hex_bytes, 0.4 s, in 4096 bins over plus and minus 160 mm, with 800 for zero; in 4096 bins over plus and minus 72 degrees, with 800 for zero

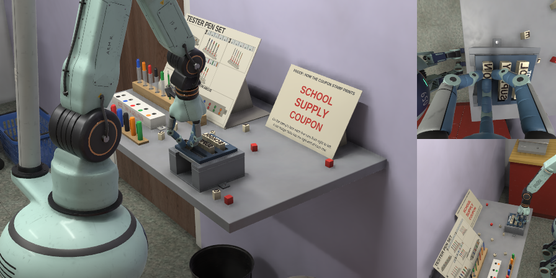R -80 766 1601, -3 99 17, 100 1 9, 9, tips 0 -15 146, 15 9 146, -4 3 141. Base. Camera 868, -2 43 90, 100 4 0

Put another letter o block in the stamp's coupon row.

80C80582582E7EB80AFFF8008008007FC7F47FF800800800800800800
